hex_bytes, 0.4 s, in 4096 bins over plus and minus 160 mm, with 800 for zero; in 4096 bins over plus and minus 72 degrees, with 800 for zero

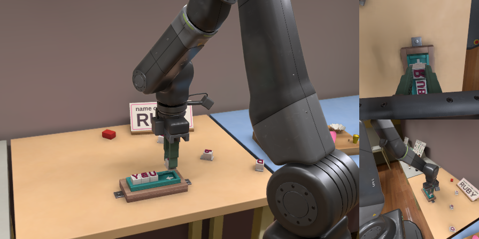R -7 510 919, 0 100 0, 36 0 -93, 22. Base. Camera 587, 1 40 92, 100 -3 0

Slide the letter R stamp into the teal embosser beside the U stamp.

7F67F89137FF8017F1FEF800800800
